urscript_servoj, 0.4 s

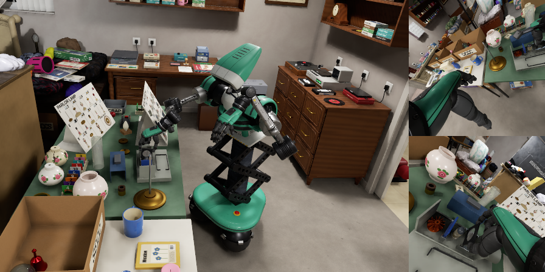R joints 92 9 -67 77 24 -100 79, 676 -17 859, 13 -6 -99, 88 -46 14, 32, tips 14 15 124, 15 79 126, 7 45 63, -10 43 56, -22 41 51. L joints 79 64 -14 117 74 -111 33, 483 324 1048, 1 0 -100, -100 -1 -1, 96, tips 15 12 123, 21 -106 124, 4 -106 125, -13 -107 122, -28 -104 102. Torso joints 124. Base. Camera 1378 1238 1701, -58 -67 -46, -78 62 8
servoj([1.6015, 0.1532, -1.1730, 1.3367, 0.4172, -1.7532, 1.3718]) # right
rq_move(171) # right
set_thumb([0.014, 0.015, 0.124]) # right
set_index([0.015, 0.079, 0.126]) # right
set_middle([0.007, 0.045, 0.063]) # right
set_ring([-0.010, 0.043, 0.056]) # right
set_little([-0.022, 0.041, 0.051]) # right
servoj([1.3793, 1.1257, -0.2529, 2.0381, 1.2879, -1.9341, 0.5751]) # left
rq_move(0) # left
set_thumb([0.015, 0.012, 0.123]) # left
set_index([0.021, -0.106, 0.124]) # left
set_middle([0.004, -0.106, 0.125]) # left
set_ring([-0.013, -0.107, 0.122]) # left
set_little([-0.028, -0.104, 0.102]) # left
set_torso([0.124])
set_base([0.000, 0.000, 0.0000])

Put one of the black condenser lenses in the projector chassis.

servoj([1.5844, 0.1554, -1.1735, 1.3439, 0.4144, -1.7492, 1.3818]) # right
rq_move(210) # right
set_thumb([0.015, 0.030, 0.123]) # right
set_index([0.016, 0.064, 0.124]) # right
set_ring([-0.010, 0.043, 0.055]) # right
set_little([-0.021, 0.041, 0.051]) # right
set_base([0.000, 0.000, 0.0001])
